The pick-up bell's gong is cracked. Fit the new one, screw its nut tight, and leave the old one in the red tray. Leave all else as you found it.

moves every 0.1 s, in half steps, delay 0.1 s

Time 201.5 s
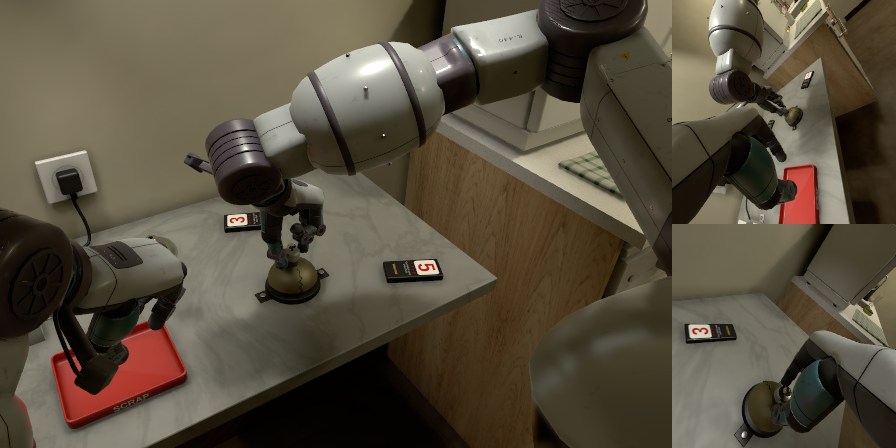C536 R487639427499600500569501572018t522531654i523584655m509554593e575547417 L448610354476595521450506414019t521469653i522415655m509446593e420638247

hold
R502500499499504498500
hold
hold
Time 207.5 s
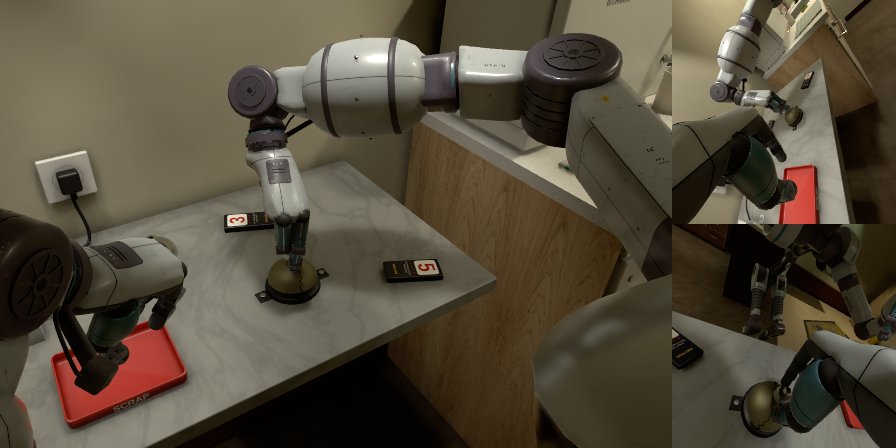C536 R486639427501600501512501401018t522531653i523583655m509556579e581566423 L448610354476595521450506414019t521469653i522415655m509446593e420637247

R501498502499608503500m500501505
R503500501498606504500m500501505
R503498501499600506500m500500503
R503500501500592504500m500500503
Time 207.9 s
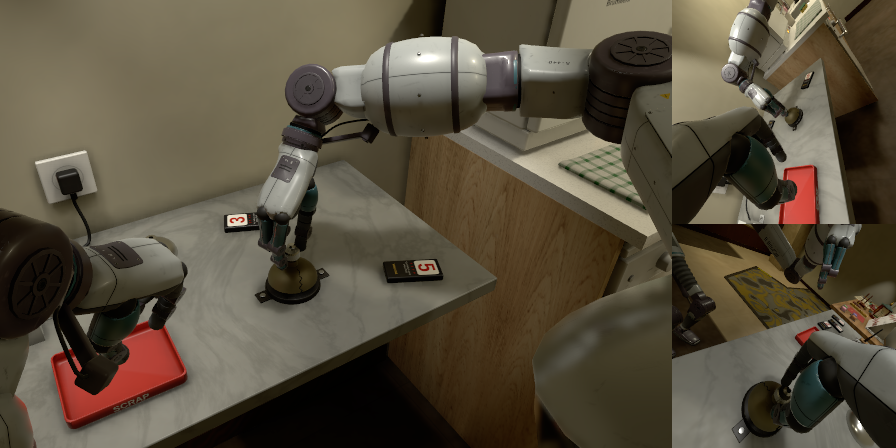C536 R486639427502600501440501420018t521531653i523584655m509556587e603565423 L448610354476595521450506414019t521469653i522415655m509446593e420638247

R500498500499584503500m499500502
R500500500499574503500m499500502e554480485
R500500500501566502500m500500502
R502502499501562502500m500499502
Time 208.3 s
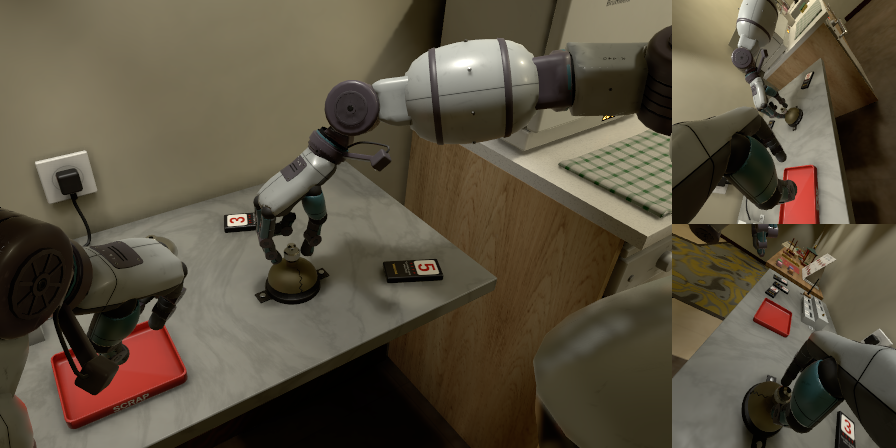C536 R486639428501600499405501469018t521531653i523584655m508556590e617560420 L448610354476595521450506414019t521469653i522415655m509446593e420638247

R502498499502560503500
R502498499503556501500m500499501
R500498500503554501500
R500502500502556499500e491464489
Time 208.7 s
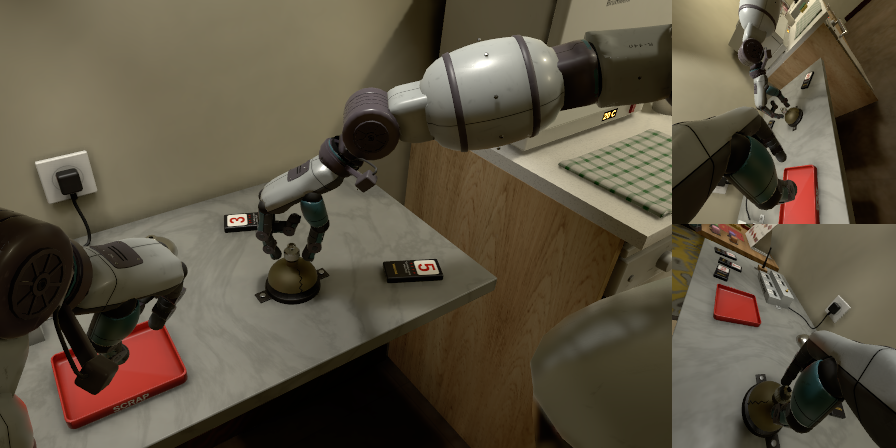C536 R486639428500600499401500512018t521531653i523584655m508555592e620551417 L448610354476595521450506414019t521469653i522415655m509446593e420638247

R502502499502558499500e497504502
R503502501503562501500e498534513
R501500502503564501500e490544518
R501500502502576499500e469538519
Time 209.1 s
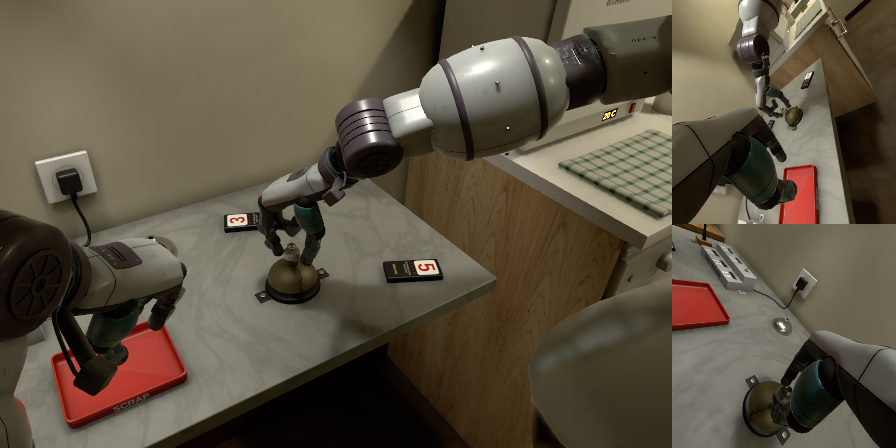C536 R486639427500600499414501551018t521531653i523584655m509554593e619550417 L448610354476595521450506414019t521469653i522415655m509446593e420638247

R500500500502590499500
R499500498502598499500e410478506
R499498498502602499500
R501500497501606497500
